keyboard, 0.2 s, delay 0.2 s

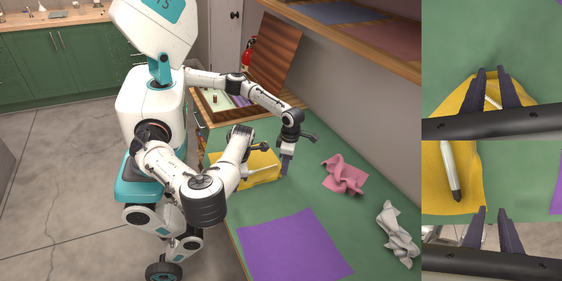R 73 737 593, -6 99 8, 8 9 -99, 23. L 294 775 706, 6 100 -3, -36 0 -93, 22. Base. Camera 812, -1 66 75, 100 1 0

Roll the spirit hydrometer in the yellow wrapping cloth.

R> a7 f19 w12 k1 q4 l1 L> a1 f6 e1
